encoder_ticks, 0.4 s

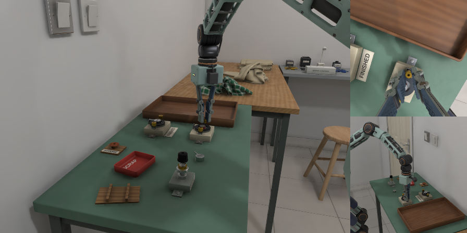R joints 19 52 -30 78 28 57 169, 504 -357 60, 0 1 -100, -69 -72 -1, 15. Torso joints 335. Camera 208 522 388, 40 -85 -34, -90 -43 1
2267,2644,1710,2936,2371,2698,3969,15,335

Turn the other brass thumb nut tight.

2267,2644,1710,2936,2371,2698,3970,30,335
